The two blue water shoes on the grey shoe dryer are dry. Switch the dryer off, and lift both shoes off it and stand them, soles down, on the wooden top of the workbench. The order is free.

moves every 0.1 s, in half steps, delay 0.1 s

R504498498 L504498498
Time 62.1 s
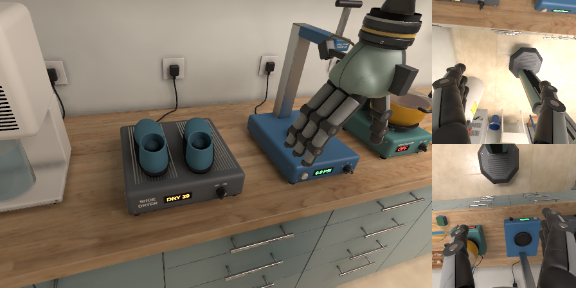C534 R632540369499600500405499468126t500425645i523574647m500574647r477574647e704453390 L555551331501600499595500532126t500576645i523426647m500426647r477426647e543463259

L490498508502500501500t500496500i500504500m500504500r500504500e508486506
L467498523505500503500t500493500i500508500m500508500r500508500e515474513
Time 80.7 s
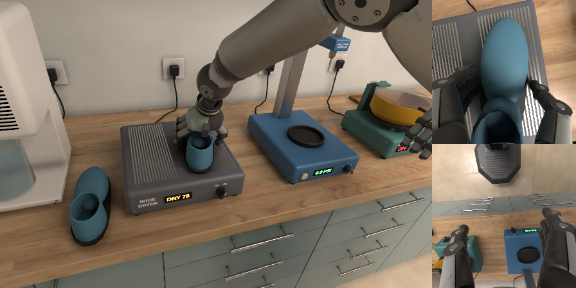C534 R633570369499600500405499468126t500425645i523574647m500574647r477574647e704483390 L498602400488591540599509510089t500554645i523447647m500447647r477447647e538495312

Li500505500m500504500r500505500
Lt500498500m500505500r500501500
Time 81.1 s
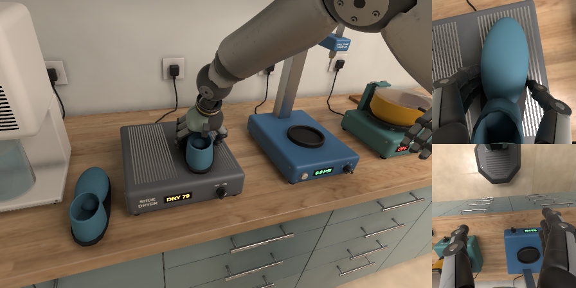C534 R632570369500600500405499468126t500425645i523574647m500574647r477574647e704483390 L498602401488591540599509510082t500552645i523452647m500452647r477449647e538495312

Lt500496500i500505500m500505500
Lt500501500i500499500m500505500
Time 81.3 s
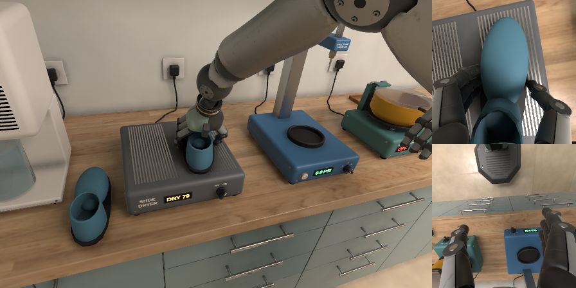C534 R632570369500600500405499468126t500425645i523574647m500574647r477574647e704483390 L498602401488591540599509510079t500551645i523453647m500454647r477448647e538495312

Li500499500m500505500
Lm500505500
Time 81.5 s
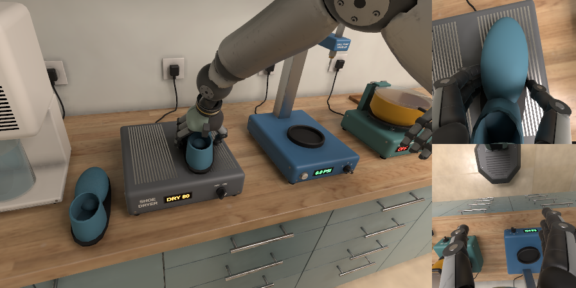C534 R632570369500600500405499468126t500425645i523574647m500574647r477574647e704483390 L498602401488591540599509510076t500551645i523453647m500457647r477448647e538495312

Lt500496500i500502500m500501500r500502500
Lt500489500i500505500m500504500r500505500
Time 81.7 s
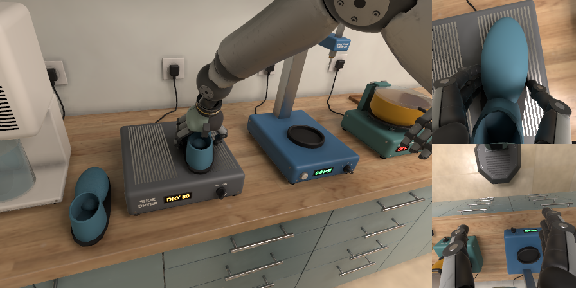C534 R632570369500600500405499468126t500425645i523574647m500574647r477574647e704483390 L498602401488591540599509510077t500552645i523452647m500457647r477448647e538495312

Lt500483499i500508499m500507499r500508500
Lt500483499i500509500m500509499r500508500
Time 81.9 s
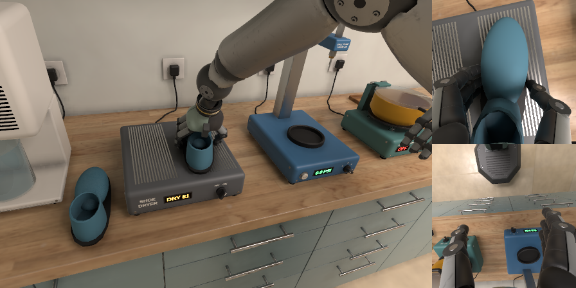C534 R632570369499600500405499468126t500425645i523574647m500574647r477574647e704483390 L498602401488591540599509510074t500550645i523454647m500457647r477450646e538495312

Lt500483499i500509500m500511499r500509500
Li500510500m500511499r500509500
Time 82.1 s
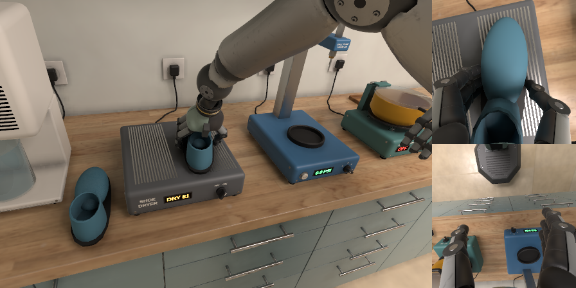C534 R633570369499600500405499468126t500425645i523574647m500574647r477574647e704483390 L498602401488591540599509510072t500548645i523455647m500458647r477451646e538495312

Lt500484499m500512499r500509500
Lm500511499
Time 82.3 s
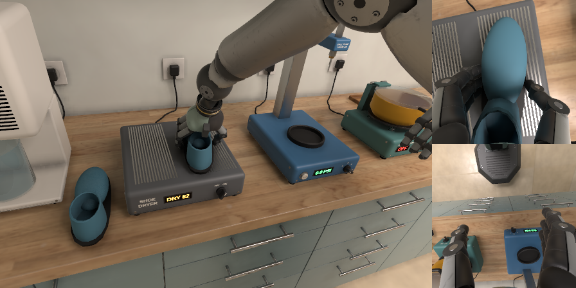C534 R632570369499600500405499468126t500425645i523574647m500574647r477574647e704483390 L498602401488591540599509510070t500547645i523456647m500459647r477452646e538495312

hold
L504498498
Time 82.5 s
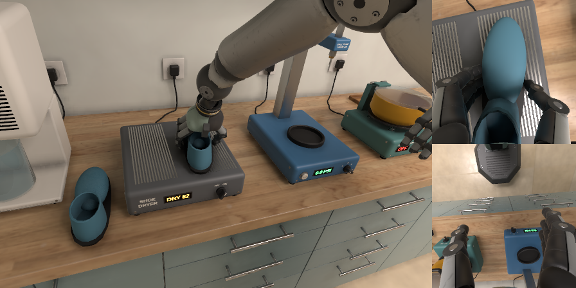C534 R632570369499600500405499468126t500425645i523574647m500574647r477574647e704483390 L498602401488591540599509510068t500546645i523457647m500461647r477454647e538495312

Lt500483498i500510499m500511499r500508500
hold
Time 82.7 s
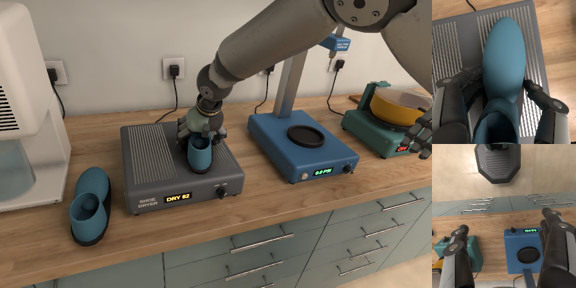C534 R632570369499600500405499468126t500425645i523574647m500574647r477574647e704483390 L498602401488591540599509510066t500545645i523457647m500461647r477455647e538495312

L501498498
hold
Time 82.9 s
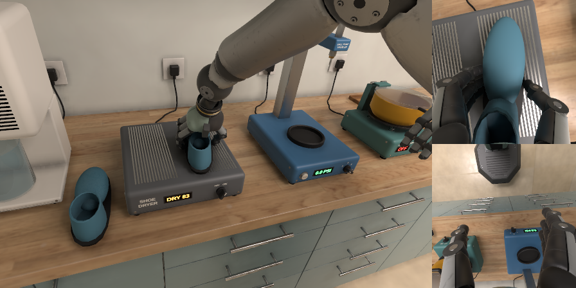C534 R632570369499600500405499468126t500425645i523574647m500574647r477574647e704483390 L498602401488591540599509510064t500544645i523458647m500462647r477456647e538495312

hold
Lt500483498i500511499m500511498r500508499
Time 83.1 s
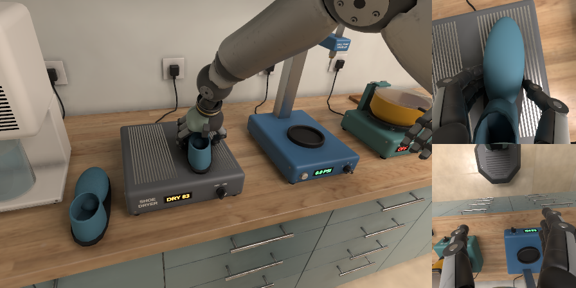C534 R633570369499600500405499468126t500425645i523574647m500574647r477574647e704483390 L498603401488591540599509510063t500543645i523459647m500463647r477457647e538496312

hold
hold
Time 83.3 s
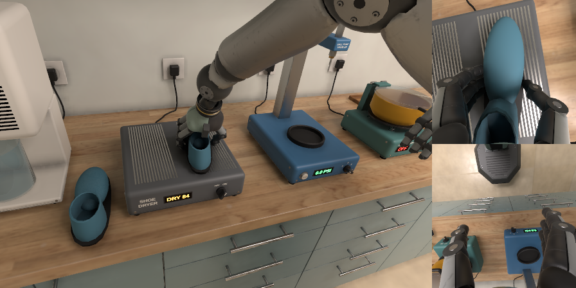C534 R633570369499600500405499468126t500425645i523574647m500574647r477574647e704483390 L498603401488591540599509510061t500543645i523460647m500464647r477458647e538496312

L504494498
L504488498
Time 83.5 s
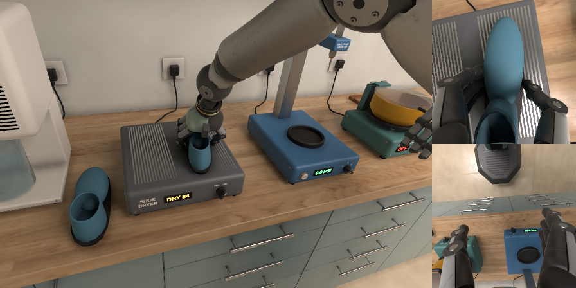C534 R632570369500600500405499468126t500425645i523574647m500574647r477574647e704483390 L498603401488591540599509510060t500543645i523460647m500464646r477459646e538496312

L504482498
L504476498
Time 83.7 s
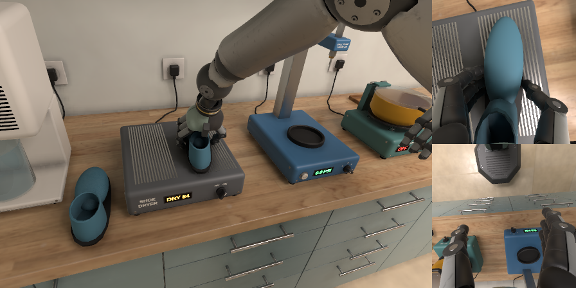C534 R632570369500600500405500468126t500425645i523574647m500574647r477574647e704483390 L498602400488591540599509510059t500542645i523460647m500465646r477459646e538495312

L504468498
L503460500
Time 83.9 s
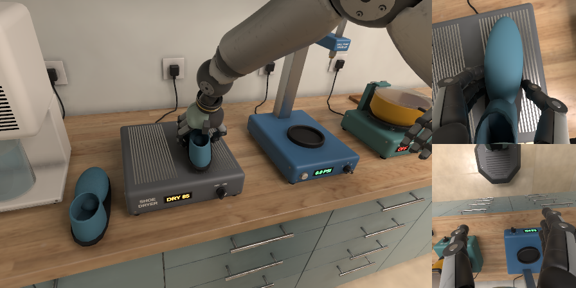C534 R632570369500600500405499468126t500425645i523574647m500574647r477574647e704483390 L498599400488591540599509510058t500541645i523461647m500465646r477459646e539494312

L503458500
L501472498
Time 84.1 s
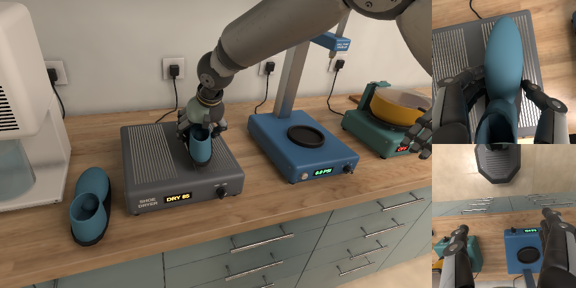C534 R632570369500600500405499468126t500425645i523574647m500574647r477574647e704483390 L498595400488591540599509510058t500541645i523461647m500465646r477459646e540492311

L502488497
hold
